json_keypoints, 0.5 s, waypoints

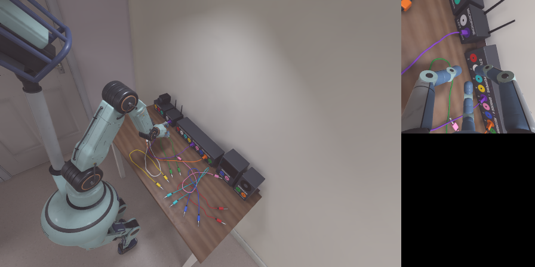R 518 149 942, 74 31 -59, 61 -69 39, 29, tips 0 -22 147, 19 11 147, -19 12 146. Base. Camera -31 -554 1889, 56 41 -72, 72 -67 18
{"arm": {"points": [429.3, 111.2, 1012.6, 503.7, 165.7, 932.0, 533.2, 132.0, 951.2], "thumb": [0.0, -22.4, 146.6], "index": [19.1, 11.3, 146.6], "middle": [-19.3, 11.7, 146.2]}, "base": [0.0, 0.0, 0.000]}

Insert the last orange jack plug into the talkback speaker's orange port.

{"arm": {"points": [400.3, 263.9, 958.4, 458.0, 331.1, 873.8, 494.8, 304.4, 891.9], "thumb": [0.0, -22.5, 146.1], "index": [18.8, 11.0, 146.5], "middle": [-19.7, 11.7, 146.3]}}
